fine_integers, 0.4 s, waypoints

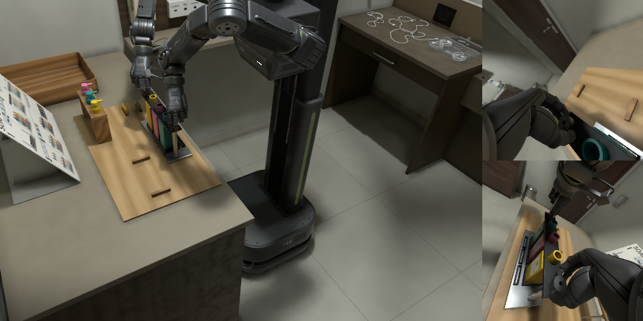R 463 -134 955, 0 0 -100, 54 84 -1, 24, tips 13 21 105, 20 58 105, 6 57 106, -8 34 55, -18 33 50. L 462 90 953, 0 0 -100, -36 -93 0, 23, tips 13 -21 105, 20 -56 105, 5 -56 105, -8 -34 55, -18 -33 50. Base. Camera 818 1045 1698, -41 -63 -66, -86 51 4
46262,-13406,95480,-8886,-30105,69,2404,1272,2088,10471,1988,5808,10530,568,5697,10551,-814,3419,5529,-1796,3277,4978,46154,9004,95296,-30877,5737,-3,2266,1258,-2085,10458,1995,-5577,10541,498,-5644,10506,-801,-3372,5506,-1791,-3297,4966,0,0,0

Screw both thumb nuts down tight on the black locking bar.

46274,-13429,95462,-16270,-26919,43,257,1678,5632,8785,1755,4021,9918,405,3857,9697,-814,3419,5229,-1699,3277,4769,46152,9019,95284,-26671,16664,-86,410,1521,-5082,9204,1820,-4071,9993,504,-4433,9991,-801,-3373,5183,-1693,-3297,4756,3,-11,-1
